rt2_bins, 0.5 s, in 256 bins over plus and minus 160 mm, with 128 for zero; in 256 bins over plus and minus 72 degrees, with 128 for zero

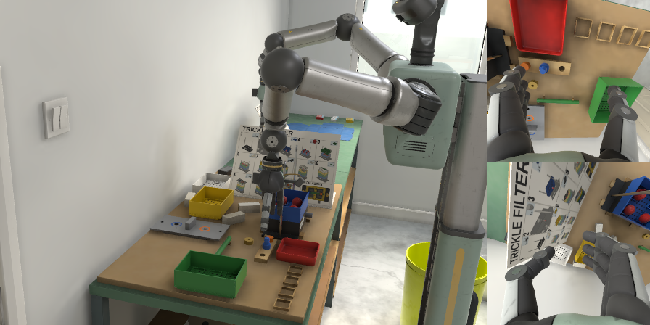R 574 -340 330, -1 -1 -100, -45 89 0, 44, tips 0 -32 145, 23 30 147, 0 30 147, -23 30 147. L 429 182 161, -1 8 -100, -6 100 8, 126, tips 0 75 145, 23 -74 147, 0 -74 147, -23 -74 147. Base. Camera 151 1503 739, 25 -92 -29, -96 -28 4

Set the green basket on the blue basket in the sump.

0 128 129 128 128 128 128 165 128 128 128 128 128 128 128 128 128 128 128 128 182 209 117 124 128 126 0 128 128 128 128 128 128 128 128 128 128 128 128 128 128 128
